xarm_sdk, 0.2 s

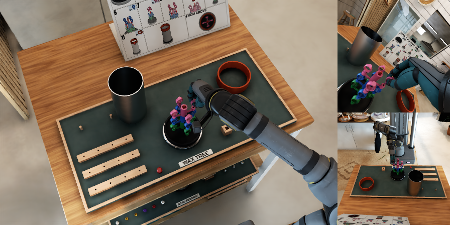R 496 -39 179, 21 8 -98, 98 -6 20, 1, tips 13 32 104, 19 46 105, 5 44 105. Base. Camera 103 209 968, 43 -19 -88, -41 -91 -1
arm.set_servo_cartesian([496.3, -38.5, 179.1, 168.2, -4.9, 87.6])
arm.set_gripper_position(7)
arm.move_thumb(13.0, 32.0, 104.2)
arm.move_index(19.4, 46.4, 105.4)
arm.move_middle(5.1, 44.2, 105.3)
base.move(0.0, 0.0, 0.0)

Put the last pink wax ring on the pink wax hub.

arm.set_servo_cartesian([496.8, -37.2, 178.0, 168.2, -4.9, 87.6])
arm.set_gripper_position(0)
arm.move_thumb(12.6, 32.9, 103.9)
arm.move_index(19.3, 46.2, 105.4)
arm.move_middle(5.1, 43.7, 105.0)
base.move(0.0, 0.1, 0.0)
